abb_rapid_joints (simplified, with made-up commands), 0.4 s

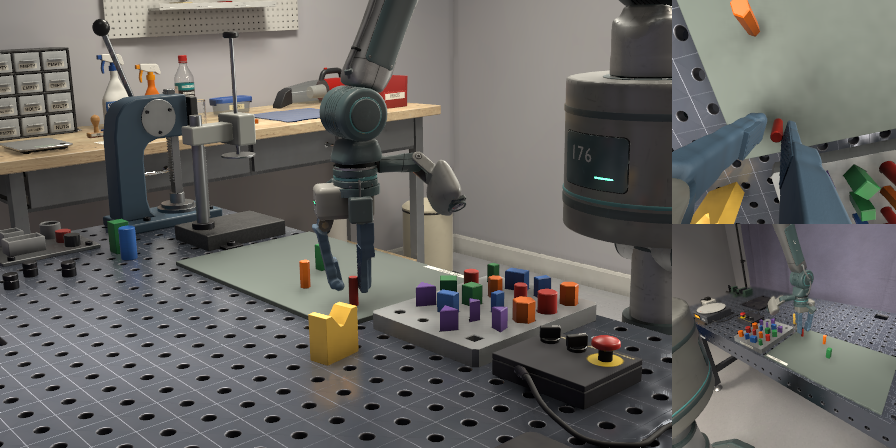R joints -1 65 91 0 25 -72, 610 9 43, 0 0 -100, -96 29 0, 23. Torso joints 404. Base. Camera 1148 1090 425, -41 -88 -24, -90 43 -4
MoveAbsJ [-0.9,64.7,90.6,0.2,24.6,-72.4], v10, fine, tool0;
g_MoveTo 23.1;
Set_torso [403.5];
Set_base [0.0,0.0,0.0];

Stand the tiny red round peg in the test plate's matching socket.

MoveAbsJ [-0.9,64.7,90.6,0.2,24.8,-72.4], v10, fine, tool0;
g_MoveTo 0.1;
Set_base [-0.1,0.0,0.0];
